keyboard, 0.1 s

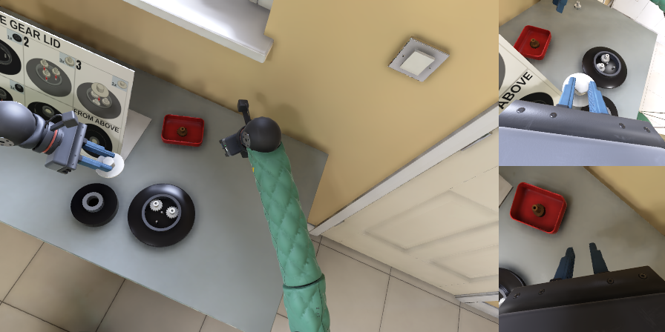R 104 836 458, -23 90 38, 85 0 53, 29. L -202 776 344, 75 66 -2, -2 0 -100, 24. Camera 905, 17 89 42, 98 -18 0

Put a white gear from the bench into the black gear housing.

R> d21 s8 e3 L> x24
